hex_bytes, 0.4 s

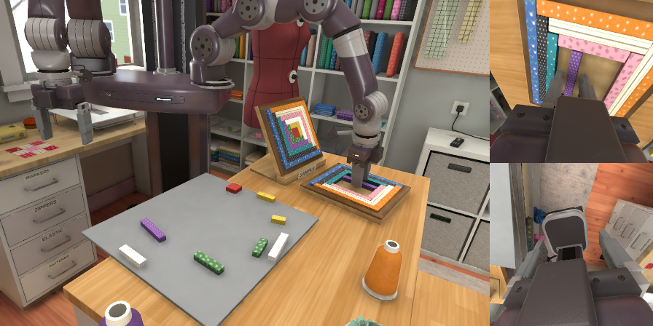R -412 269 703, 0 100 0, -99 0 15, 94. L 349 388 789, 15 97 17, -66 23 -72, 31. Base. Camera 1130, 2 41 91, 100 -5 0

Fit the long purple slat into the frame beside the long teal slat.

8008008008008008000008017288338177FE801ABF800800800
